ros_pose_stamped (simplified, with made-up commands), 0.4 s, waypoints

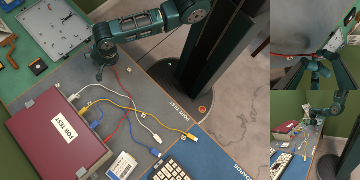R 389 -169 854, 23 -64 -73, 24 -69 68, 20, tips 0 29 105, 11 6 153, -11 6 152. Base. Camera 444 300 1594, -15 -31 -94, -87 50 -3
pose: {position: {x: 0.3893, y: -0.1688, z: 0.8538}, orientation: {x: 0.917, y: 0.158, z: 0.064, w: 0.362}}
gripper: {position: 0.0197}
thumb: {thumb_x: 0.0000, thumb_y: 0.0291, thumb_z: 0.1046}
index: {index_x: 0.0110, index_y: 0.0064, index_z: 0.1526}
middle: {middle_x: -0.0110, middle_y: 0.0063, middle_z: 0.1522}
base: {forward: 0.0000, left: 0.0000, turn_left: 0.000}

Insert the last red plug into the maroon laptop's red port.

pose: {position: {x: 0.4085, y: -0.1135, z: 0.9030}, orientation: {x: 0.864, y: 0.376, z: 0.132, w: 0.307}}
gripper: {position: 0.0186}
thumb: {thumb_x: 0.0000, thumb_y: 0.0290, thumb_z: 0.1047}
index: {index_x: -0.0100, index_y: -0.0056, index_z: 0.1394}
middle: {middle_x: 0.0103, middle_y: -0.0062, middle_z: 0.1384}
base: {forward: 0.0003, left: 0.0000, turn_left: 0.001}
